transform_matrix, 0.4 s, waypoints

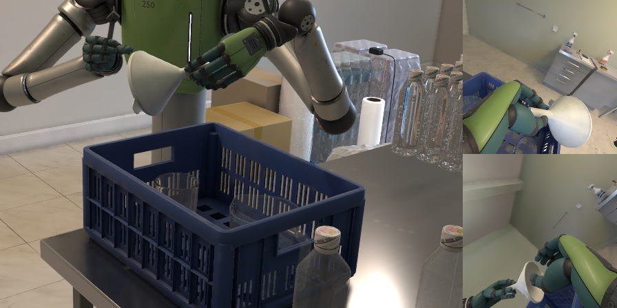R 440 17 359, 50 85 18, 80 -53 29, 24, tips 15 27 124, 21 66 125, 4 66 125, -13 68 121, -27 69 109. L 555 224 365, 0 -84 -55, -100 -3 5, 11, tips 15 -35 124, 21 -61 126, 4 -61 125, -13 -55 122, -28 -57 110. Camera 1832 641 692, -91 -24 -35, -27 96 6
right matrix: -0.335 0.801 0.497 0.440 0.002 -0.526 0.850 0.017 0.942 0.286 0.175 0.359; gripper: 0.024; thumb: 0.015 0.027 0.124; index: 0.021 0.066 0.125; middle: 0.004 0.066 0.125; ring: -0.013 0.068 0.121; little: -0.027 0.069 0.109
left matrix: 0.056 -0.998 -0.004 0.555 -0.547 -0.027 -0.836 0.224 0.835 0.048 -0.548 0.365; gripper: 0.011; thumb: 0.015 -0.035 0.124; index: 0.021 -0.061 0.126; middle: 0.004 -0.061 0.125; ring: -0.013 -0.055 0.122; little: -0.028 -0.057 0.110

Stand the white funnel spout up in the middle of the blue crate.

right matrix: -0.336 0.800 0.496 0.440 0.001 -0.526 0.850 0.017 0.942 0.286 0.176 0.359; gripper: 0.025; ring: -0.012 0.068 0.121
left matrix: -0.033 -0.999 -0.013 0.561 -0.754 0.034 -0.656 0.238 0.656 -0.012 -0.755 0.366; gripper: 0.000; thumb: 0.017 -0.052 0.118; index: 0.020 -0.049 0.121; middle: 0.004 -0.055 0.123; little: -0.027 -0.057 0.110
